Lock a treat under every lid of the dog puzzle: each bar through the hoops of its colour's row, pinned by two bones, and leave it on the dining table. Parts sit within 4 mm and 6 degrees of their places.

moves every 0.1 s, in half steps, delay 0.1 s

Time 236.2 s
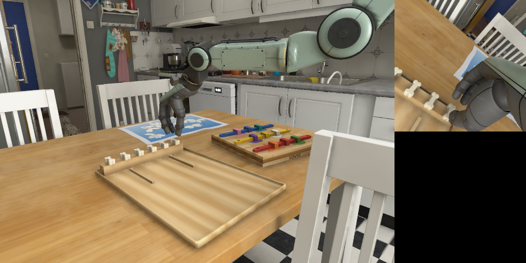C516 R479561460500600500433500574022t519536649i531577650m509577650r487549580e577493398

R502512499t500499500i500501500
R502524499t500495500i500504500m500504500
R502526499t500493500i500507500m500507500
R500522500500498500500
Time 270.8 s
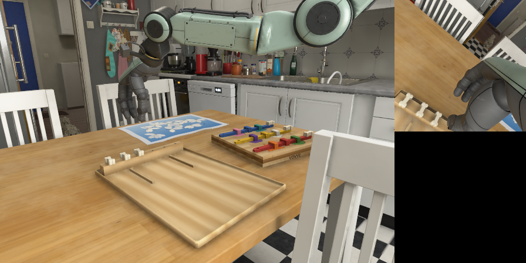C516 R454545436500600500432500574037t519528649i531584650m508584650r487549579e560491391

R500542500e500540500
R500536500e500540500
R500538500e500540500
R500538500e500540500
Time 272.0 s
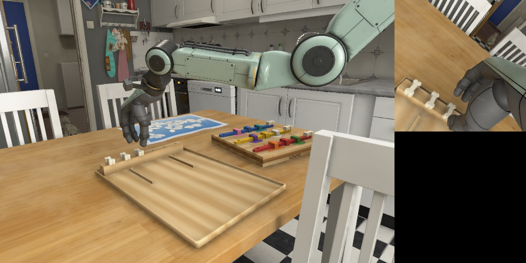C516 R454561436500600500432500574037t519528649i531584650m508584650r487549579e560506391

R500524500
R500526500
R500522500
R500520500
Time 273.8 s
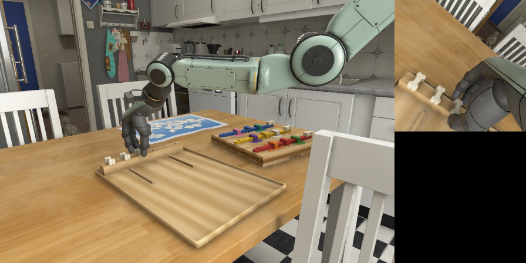C516 R454568436500600500432500574028t519531649i531578650m508578650r487549579e560506391

R500492500t500506499i499497499m500497499r500500496
R500474500t500507499i500496499r500500497
R503458501500498500500t500507498m500496499r500500497
R507448501500496500500r500500497
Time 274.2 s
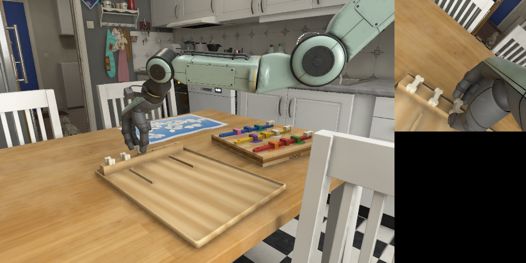C516 R454565436500600500432500573027t519532649i531578650m508578650r487549575e560506391

R525450513500486500500r500501497
R551456533500470500500t501508499i499496499r500501497
R573470546499458498500t501509498i499495498r500501497
R582484551499454498500t501510498m500495498r500501497
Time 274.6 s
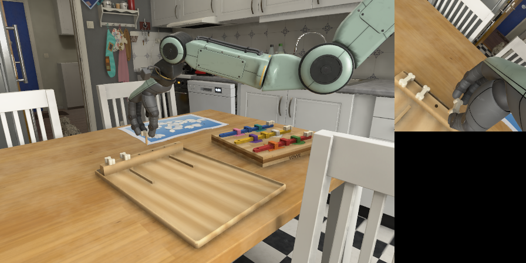C516 R464554442500600500418500558027t520532649i531578650m508578650r487550570e569512395

R585494554500452500500
R587500553500450500500r500501498
R587500553497450499500
R587502553497452499500
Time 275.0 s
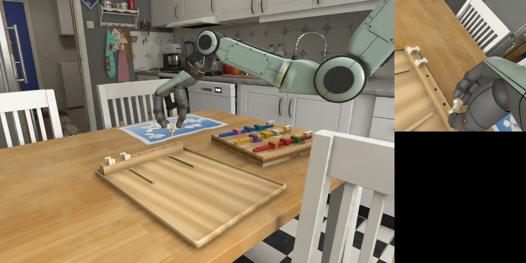C516 R483553454500600500403500524026t520532649i531578649m508577650r487551567e581516402

R586500555500452500500
R585502554499450498500
R587502553499450498500
R585504554499452498500
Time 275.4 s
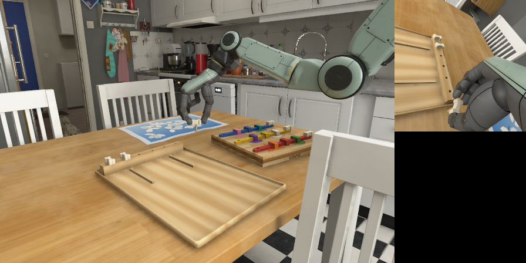C516 R502553465499600501401500486026t520532649i531578649m508577650r487551567e587515412

R582508553497454499500
R578512548497456499500
R563518537499464498500
R540522524499476498500
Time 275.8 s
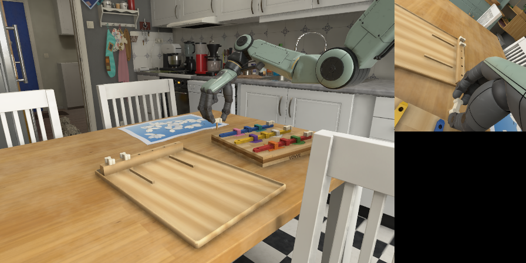C516 R518556475499600500411499455026t520532649i531578649m508577650r487551567e590511422

R521518513499488498500
R507508506t500508498i499496499m500496499
Rt500507498m500497499
hold
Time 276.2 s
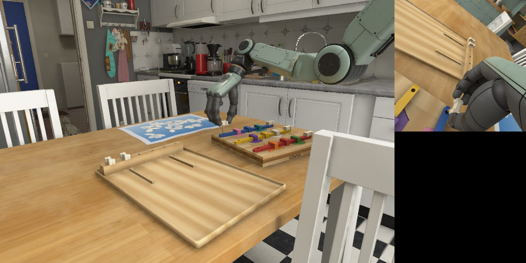C516 R521558477500600500413500450027t519532649i531578650m508578650r487551567e590509424

Rr500500501
R501500497503500501500i500497500
R502502495505500502500
R502504495506500504500
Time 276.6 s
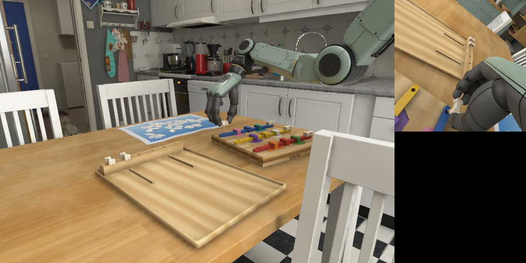C516 R521558477499600502413500450027t519532648i531578650m508578650r487551568e591511423

R501504497
R500508500502500499500
R501514502
R500512500
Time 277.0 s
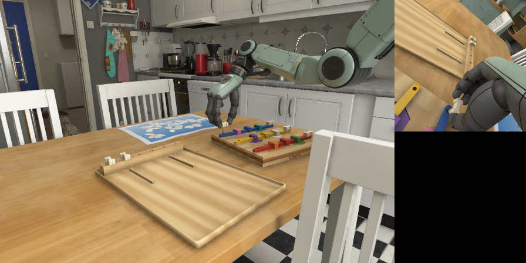C516 R521560477498600504413500450027t519532648i531578650m508578650r487551568e592512422

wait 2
R500500500
hold
R500502500
R498504501
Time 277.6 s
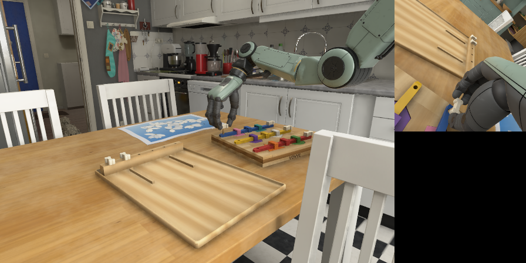C516 R521561477498600504413500450027t519532648i531578650m508578650r487551568e592512422

R498506501
R498504501
R500506500t501506499i499496499
R500508500
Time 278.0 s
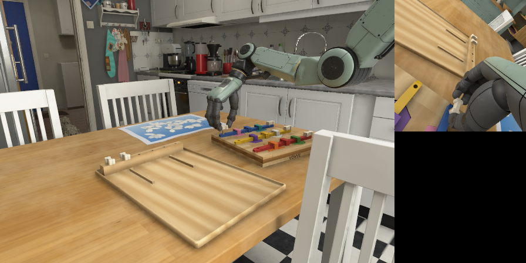C516 R521562477498600504413500450027t519532648i531578650m508578650r487551568e592511422

R500508500
hold
hold
hold
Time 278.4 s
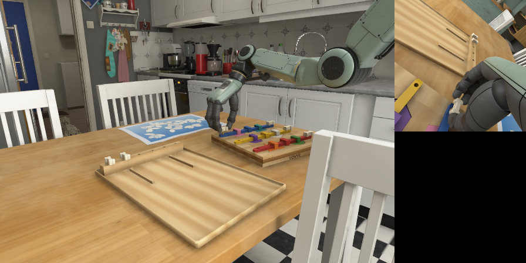C516 R521563477498600504413500450027t520532648i531578650m508578650r487551568e592512422

R500504500
R500510500
R500512500
R500512500
hold
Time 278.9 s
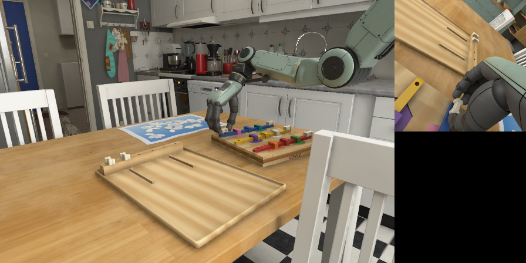C516 R521565477498600504413500450027t520532648i531578650m508578650r487551568e592512422

hold
hold
Rt500503499i500498499m500498499
Rt500501500i500499500m500499500
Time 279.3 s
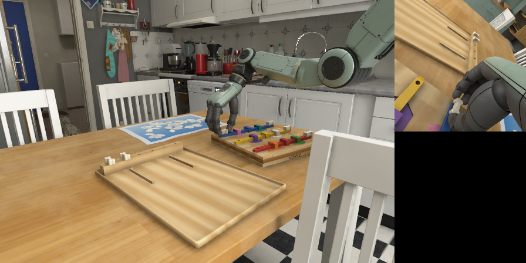C516 R521566477498600504413500450027t520531648i531578650m508578650r487551568e592512422

Rt500499500i500501500m500501500
hold
Rt500499500i500502500m500502500
Rt500499500i500502500m500502500
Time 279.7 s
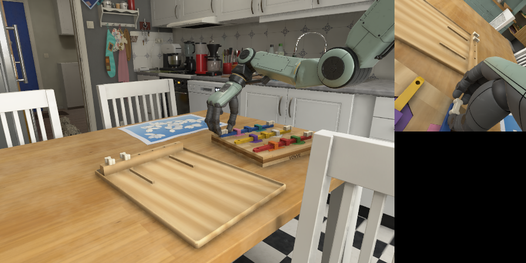C516 R521566477498600504413500450030t519530648i531579650m508579650r487551568e592512422

Rt500497500i500503500m500503500
Rt500498500i500504500m500504500r500499503
Rt500499500r500499506
Rt500501500r500497508
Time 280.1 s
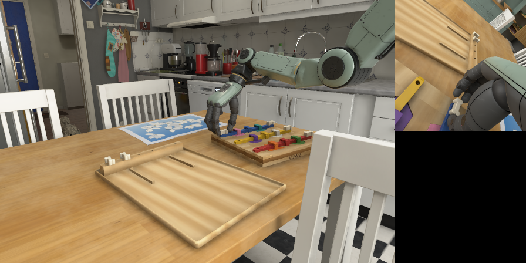C516 R521566477498600504413500450036t519528648i531583650m508583650r487551570e592512422

R500488500r500499506
R497468499r500499505
R477460486500510500500
R447468466498526501500
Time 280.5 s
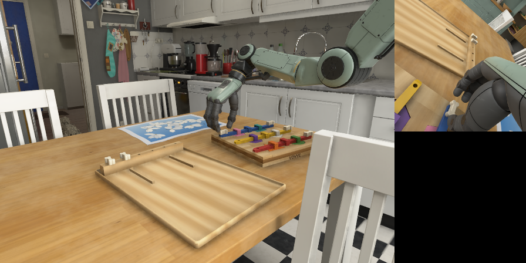C516 R519560476498600504412500453036t519529648i531584650m508584650r487548579e591512421

R426480451498536501500r500500501
R417488446500540500500
R415496446500540500500
R416498448498540501500
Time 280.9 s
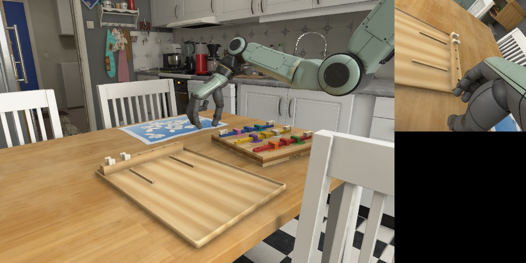C516 R504557466500600503403501477036t519529648i531584650m508584650r487548579e588515413

R418498447498542501500
R418498447500542500500
R415498446501540502500
R415498446501540502500
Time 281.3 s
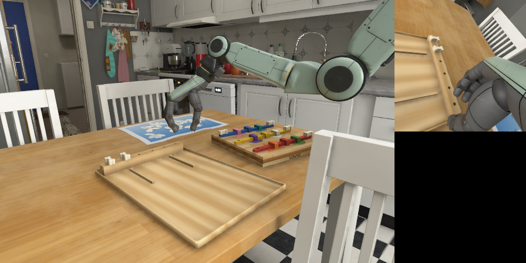C516 R483557453501600502401501513036t519529648i531584650m508584650r487548579e581516403

R416498448499540503500
R416498448499540503500
R417500446501540502500
R415500446501542502500
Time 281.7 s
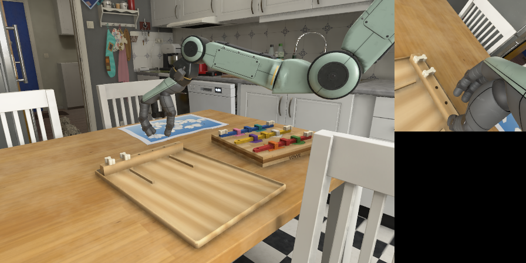C516 R464557441501600500410501543036t519529648i531584650m508584650r487548579e570512396

R418504449501540502500
R426508453501536502500
R441514462501528502500
R462520477500518500500
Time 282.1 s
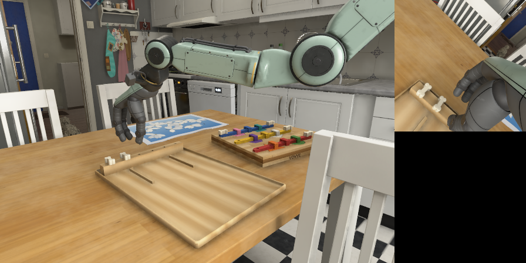C516 R448559430500600500424500565036t519529648i531584650m508584650r487548579e557504390

R480518489500510500500
hold
R500502500
hold
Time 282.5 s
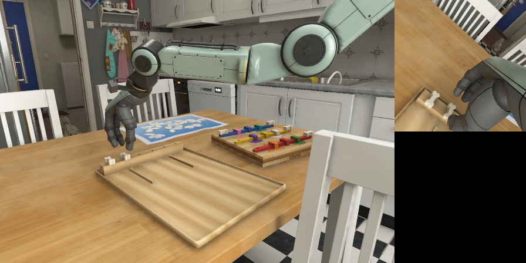C516 R445561429500600500427500569036t519529648i531584650m508584650r487548579e554501389

hold
hold
R500512500
R500524500
R500526500
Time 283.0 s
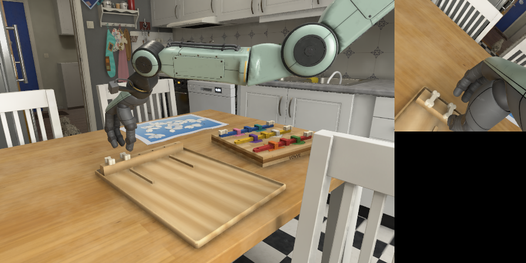C516 R446563429500600500427500569036t519529648i531584650m508584650r487548579e554501389

R500522500
R500518500
R500516500
hold
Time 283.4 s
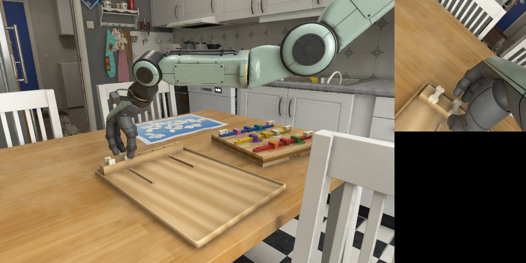C516 R446568429500600500427500569036t519529648i531584650m508584650r487548579e553501390

R500502500
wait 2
Rt500503500i500496500m500497500
Rt500504500i500494500m500495500
Rt500504500i500494500m500495500
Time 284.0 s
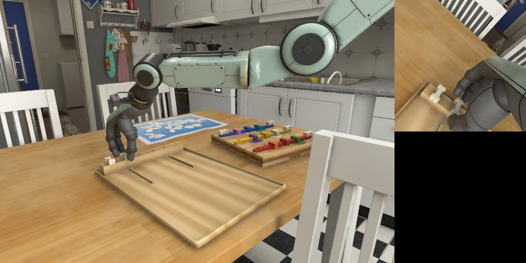C516 R445569429500600500427500569035t519529648i531583650m508583650r487548579e553501390

Rt500499500i500494500m500495500
Rt500499500i500498500m500499500
Rt500505499i499498499m500499499
Rt501510498i499498499m500498499r500500497
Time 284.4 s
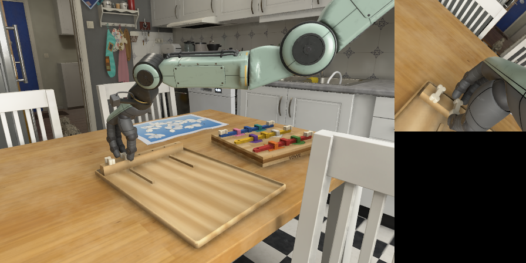C516 R445569429500600500427500569029t519529649i531577651m508578650r487548579e553501390

Rr500500496
R500490500t501507499i499496499m500497499
R500472500m500496499r500500497
R503454501r500500497
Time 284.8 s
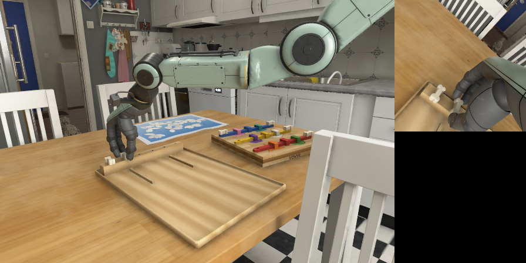C516 R445568429500600500427500569027t520532648i531578650m508579650r487549576e553501389

R507446501500498500500r500500497
R523450508500490500500t500508499r500501497
R545458516500480500500t500509498i500495499r500501497
R561466522499474498500t500510497m500496498r500501497
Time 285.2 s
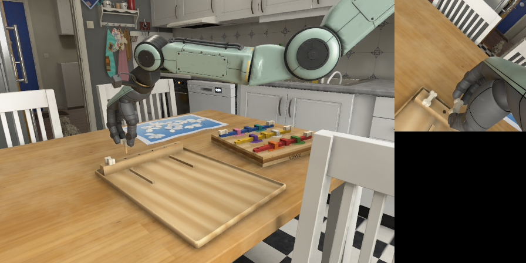C516 R448557429500600500425500566027t520532649i531578650m508578650r487549572e557504390

R578476526499468498500r500501497
R590488530500462500500t501509498m500495498
R597498531500458500500r500501498
R598500533499458498500
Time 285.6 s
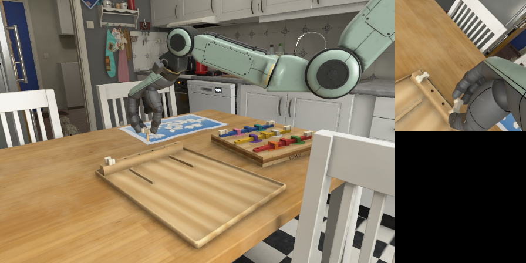C516 R464551435499600501411499546026t519533648i531578650m508578650r487550568e571514393

R598502533499458498500
R598502533499458498500
R598502533498458496500
R596502534497460497500
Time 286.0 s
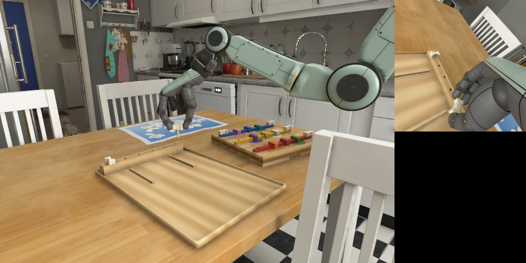C516 R489551443499600501401499512026t519532648i531578650m508578650r487551567e588521397

R596502534497460499500
R598502533499458498500
R598504533499458498500
R596506534499460498500
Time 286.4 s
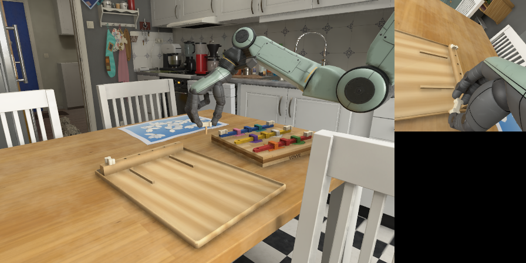C516 R510551450499600501402499480026t519532648i531578650m508578650r487551567e596522402

R591514532498462496500
R582522527498464496500
R558528519499474498500
R531530513499486498500
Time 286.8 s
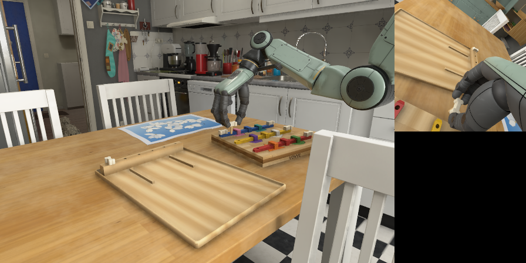C516 R529555456499600501411499454026t519532648i531577650m508578649r487551567e601522406

R514520507
R505508502
hold
R500500500
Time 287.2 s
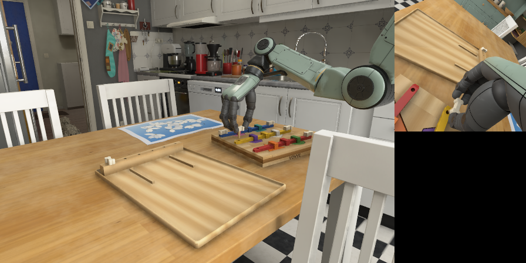C516 R532558458500600500413500450026t519532648i531578650m508578649r487551567e601522407

hold
R500502500498498501500
R500508500496498502500
R500512500
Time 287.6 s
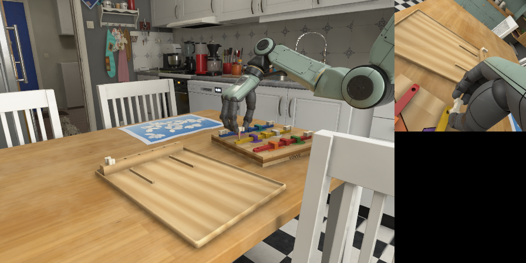C516 R532559458499600499414499450026t519532648i531578650m508578649r487551567e601522407

R500514500
hold
hold
hold
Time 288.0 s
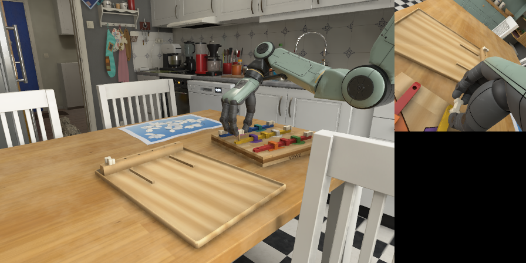C516 R532561458499600499413499450026t519532648i531578650m508578650r487551567e601522407

R500506500
R500512500
R500516500
R500518500
R500518500
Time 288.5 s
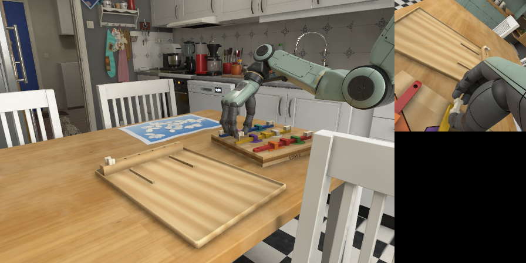C516 R532563458499600499414499450026t519532648i531578650m508578650r487551567e601522407

R500514500
hold
hold
Rt501507499i499496499m500497499r500501500
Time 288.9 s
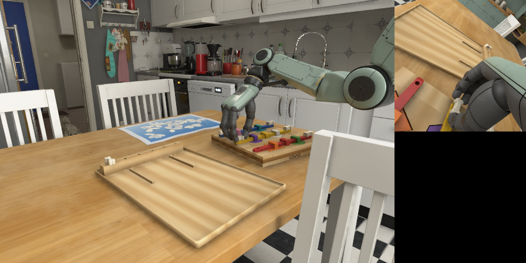C516 R532566458499600499413499450026t519532648i531578650m508578649r487551567e601522406

Rt500502500i500499500m500499500r500501500
Rt500499500i500501500m500501500r500499500
Rr500499500
Rt500499500i500501500m500501500
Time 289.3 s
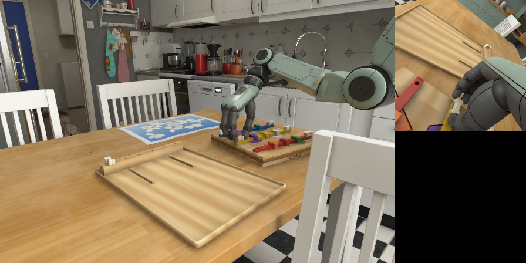C516 R532566458499600499413499450029t519531648i532579650m508580650r487551567e601522406

Rt500499500i500501500m500501500
Rt500497500i500503500m500503500
Rt500496500i500503500m500503500
Rt500496500
hold
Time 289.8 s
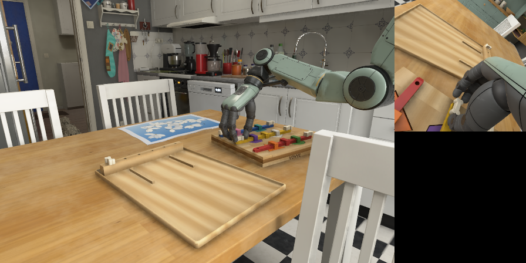C516 R532566458499600499413499450034t519529648i532582650m508582650r487551567e601522406

R500498500
R497478499
R490460496500504500500t500501500i500502500r500499504
R458462483500518500500t500502500i499502500r500499506
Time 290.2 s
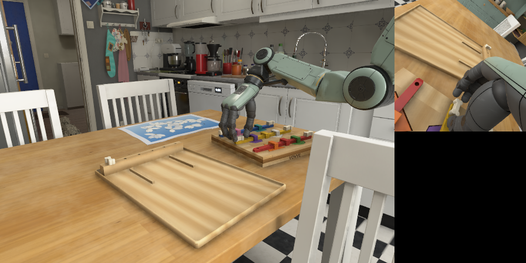C516 R532563458499600499413499450037t519526648i532582650m508583650r487551567e601522406

R425474470500530500500m500501500r500497508
R409486464500536500500r500499507
R407494463500538500500i500499499r500500506
R407498463500538500500
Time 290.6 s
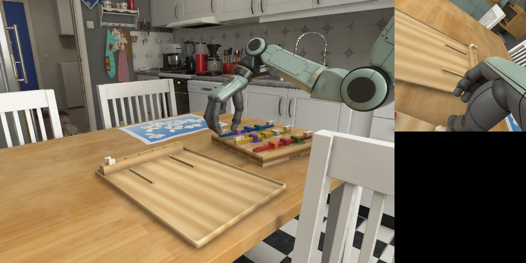C516 R515558451500600499404499472037t519528648i531584650m508584650r487548577e596523401

R407498465501538502500r500500502
R407498463501538502500
R407498463501538502500
R405498464503538501500
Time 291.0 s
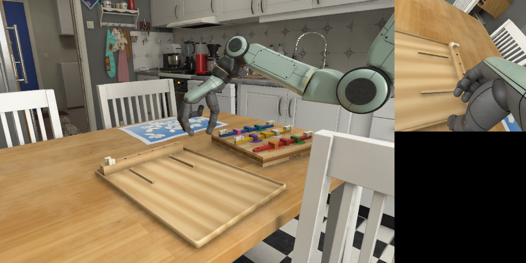C516 R497557444500600499400500497036t519528648i531583649m508584650r487548580e591522398

R405498464503538501500
R407498463501538502500
R407500463501538502500
R407500463503538501500
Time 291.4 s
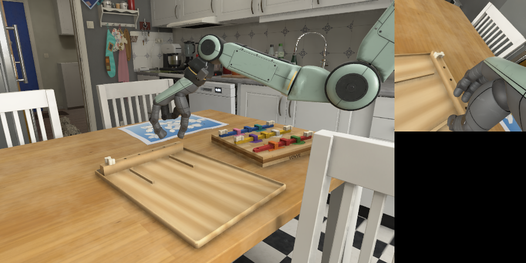C516 R476557436500600499403501526036t519528648i531583649m508584650r487548580e581519394

R407498463503538501500
R407498465501538502500
R410502466501536502500
R425506470503532501500
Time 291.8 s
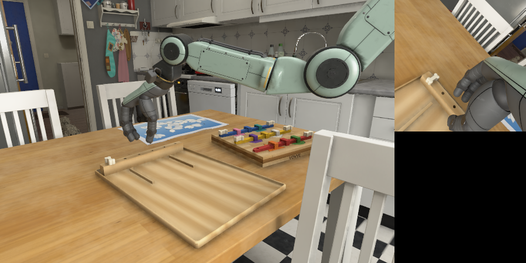C516 R453557427500600499417500556036t519528648i531583649m508584650r487548580e560507389

R438508476503526501500
R446510479500522500500
R459516485500516500500
R472520490501512502500
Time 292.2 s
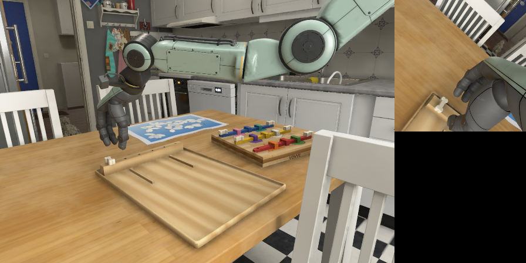C516 R441558422500600500428501569036t519528648i531583649m508584650r487548580e550498387

R487514495
hold
hold
R502514499
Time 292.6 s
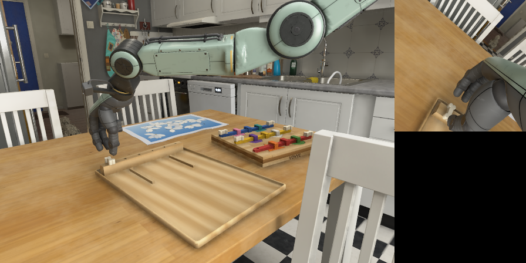C516 R437561421500600500432500573036t519528648i531583649m508584650r487548580e545492386

R502526499
R500526500
R500522500
R502518499
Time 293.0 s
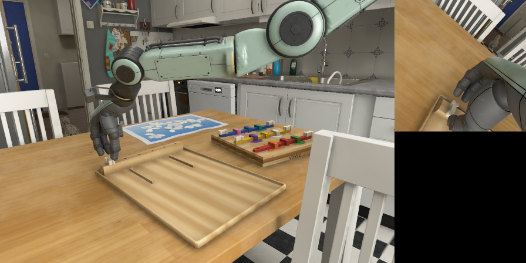C516 R437565421500600500432500573036t519528648i531583649m508584650r487548580e544492386

R500516500
hold
R500502500
hold
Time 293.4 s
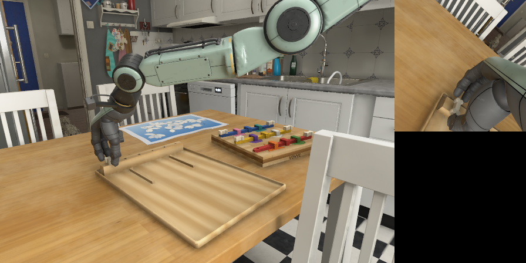C516 R437569421500600500432500573036t519528648i531583649m508584650r487548580e543490386

hold
Rt500501500m500498500
Rt500504500i500497500m500495500
Rt500504500m500495500
